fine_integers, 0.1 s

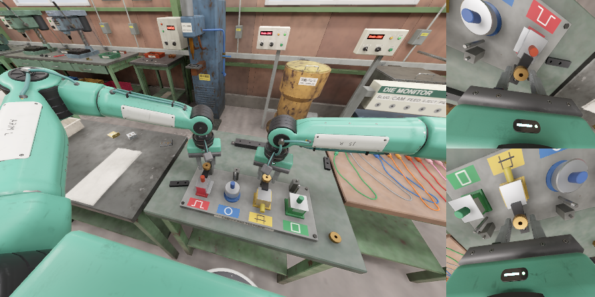R 485 -57 108, 0 0 -100, 11 99 0, 40. L 486 172 108, 0 0 -100, -30 95 0, 40. Base. Camera 136 20 558, 70 17 -69, 24 -97 0
48484,-5693,10795,-1737,-31352,-3,4045,48579,17222,10783,4713,-31008,36,4003,0,0,0

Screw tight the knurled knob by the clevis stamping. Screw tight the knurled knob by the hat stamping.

48406,-5795,10718,5508,-30986,-32,4045,48610,17140,10694,11690,-29091,-80,4003,9,5,0
